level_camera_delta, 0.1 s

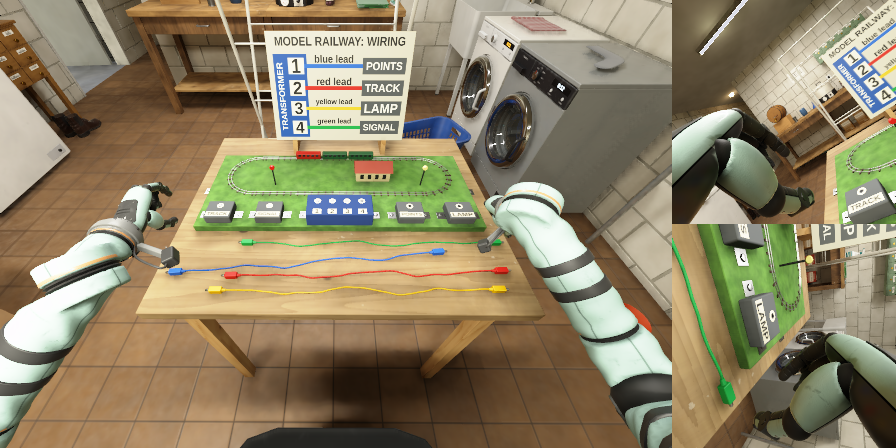R 371 458 401, 54 84 7, -13 0 99, 24, tips 13 14 104, 13 65 105, 5 36 63. L -312 361 361, 3 75 66, 22 64 -74, 24, tips 12 -14 104, 13 -65 105, 5 -37 63. Base. Head 0 40. Camera 550, 0 75 66, 100 0 0

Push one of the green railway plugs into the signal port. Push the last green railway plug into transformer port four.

R500501500500500500499t500500500i500500500m500500500 L516520504486503510501t500500500i500500500m500500500 B500500500
